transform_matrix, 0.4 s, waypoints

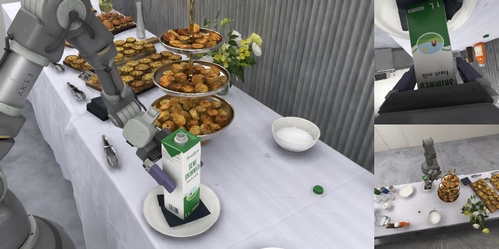R 269 -361 124, -39 -80 -46, 90 -44 0, 94. Camera -357 -519 703, 81 20 -55, 23 -97 0
matrix: 0.201 0.900 -0.386 0.269 0.416 -0.435 -0.798 -0.361 -0.887 0.000 -0.462 0.124; gripper: 0.094

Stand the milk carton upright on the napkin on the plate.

matrix: 0.201 0.900 -0.386 0.295 0.415 -0.435 -0.799 -0.307 -0.887 0.000 -0.461 0.160
